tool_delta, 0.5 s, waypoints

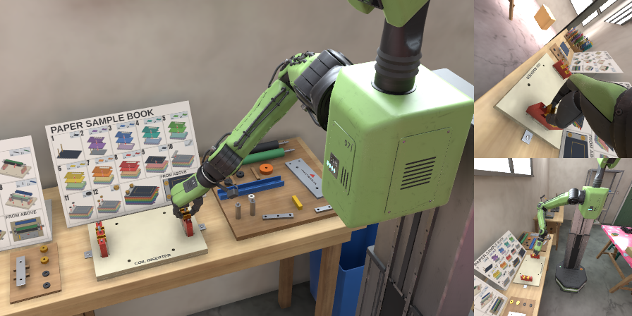R -151 967 1089, -9 95 30, -95 0 -31, 7, tips 14 32 124, 15 62 125, 7 45 65, -10 42 58. Base. Camera 1052, -1 58 81, 100 1 0

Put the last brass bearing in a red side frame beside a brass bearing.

R499499503497511501493t501506498i501494498m500500500r500500500 B500500500
